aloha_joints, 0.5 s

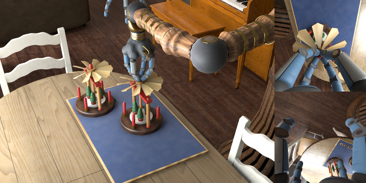R joints 67 84 -82 94 85 -98 -64, 685 -493 310, 0 0 -100, 0 100 0, 195, tips 0 -110 179, 109 0 179, 0 109 179, -109 0 179. L joints 35 86 -91 105 86 -90 -48, 657 92 259, -1 0 -100, 46 89 -1, 10, tips 0 12 179, 15 0 179, 0 -17 179, -15 0 178. Torso joints 342. Camera 733 1381 1055, -4 -83 -56, -100 7 -3
[0.618, 1.510, -1.592, 1.828, 1.509, -1.563, -0.844, 0.05, 0.000, 0.012, 0.179, 0.015, 0.000, 0.179, 0.000, -0.017, 0.179, -0.015, 0.000, 0.178, 1.165, 1.471, -1.426, 1.636, 1.477, -1.718, -1.115, 1.00, 0.000, -0.110, 0.179, 0.109, 0.000, 0.179, 0.000, 0.109, 0.179, -0.109, 0.000, 0.179, 0.342]

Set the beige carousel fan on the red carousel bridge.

[0.618, 1.495, -1.614, 1.824, 1.490, -1.547, -0.846, 0.00, 0.000, -0.001, 0.172, -0.003, -0.001, 0.168, 0.001, 0.003, 0.167, 0.002, 0.000, 0.168, 1.166, 1.471, -1.426, 1.636, 1.478, -1.719, -1.115, 1.00, 0.000, -0.110, 0.179, 0.109, 0.000, 0.179, 0.000, 0.109, 0.179, -0.109, 0.000, 0.179, 0.341]
